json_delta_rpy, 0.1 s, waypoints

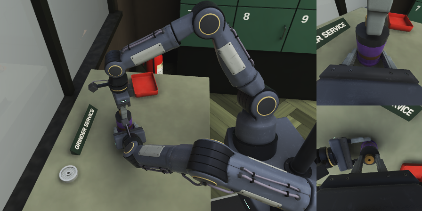R 524 -339 105, 0 0 -100, 12 -99 0, 35. L 523 -333 15, 8 -90 -42, -100 -9 0, 68. Base. Camera 540 377 845, -15 -69 -71, -97 22 -1

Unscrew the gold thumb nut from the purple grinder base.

{"right": {"position": {"x": 0.7, "y": -0.6, "z": 0.0}, "rotation": {"roll": 0.1, "pitch": 0.1, "yaw": 0.2}}, "left": {"position": {"x": 0.2, "y": 0.3, "z": -2.8}, "rotation": {"roll": 0.2, "pitch": -0.1, "yaw": -0.1}, "grip": 0.53}, "base": {"forward": 0.1, "left": -0.1, "turn_left": 0.0}}
